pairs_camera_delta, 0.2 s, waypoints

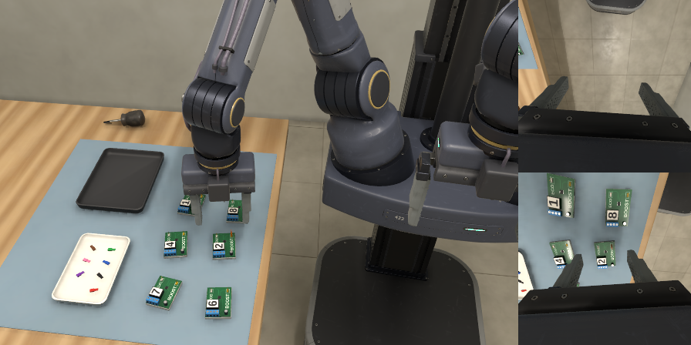R -62 73 863, 0 74 67, 100 -4 4, 68. L 242 56 591, 1 74 67, 98 13 -16, 110. Camera 692, 0 -74 -67

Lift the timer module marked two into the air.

R: position x=+0 y=+6 z=+6 rotation rx=-0.1 ry=+0.1 rz=+0.1 | L: position x=+0 y=+0 z=+0 rotation rx=+0.0 ry=+0.0 rz=+0.1
